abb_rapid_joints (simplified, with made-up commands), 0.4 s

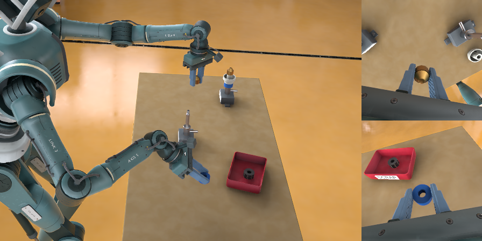R joints 36 49 -45 103 18 -62 -124, 591 -304 899, 77 -11 -63, -15 -99 0, 35. L joints 81 3 -49 37 -129 105 149, 631 122 996, 0 0 -100, -83 -55 0, 26. Torso joints 402. Base. Camera 259 -1529 1997, 16 80 -57, 99 -15 6
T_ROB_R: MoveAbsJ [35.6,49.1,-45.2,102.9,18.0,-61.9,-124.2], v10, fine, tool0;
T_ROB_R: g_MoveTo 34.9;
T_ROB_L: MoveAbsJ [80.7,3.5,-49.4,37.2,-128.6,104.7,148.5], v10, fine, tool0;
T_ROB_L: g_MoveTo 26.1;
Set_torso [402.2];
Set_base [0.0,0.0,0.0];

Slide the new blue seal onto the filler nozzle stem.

T_ROB_R: MoveAbsJ [41.1,45.4,-48.8,112.6,22.7,-68.1,-129.8], v300, fine, tool0;
T_ROB_R: g_MoveTo 26.1;
T_ROB_L: g_MoveTo 0.1;
Set_base [-0.2,0.1,0.0];
